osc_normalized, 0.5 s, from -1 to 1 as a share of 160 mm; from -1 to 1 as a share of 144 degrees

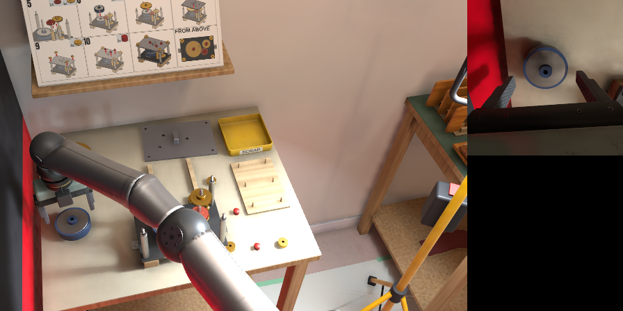R 651 397 68, 0 -1 -100, 17 -98 1, 97. Base. Camera -130 247 1100, 63 -21 -74, -25 -97 6

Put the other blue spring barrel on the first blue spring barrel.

[0.006, -0.007, -0.149, 0.004, 0.000, 0.000, -0.77, 0.000, 0.000, 0.000]
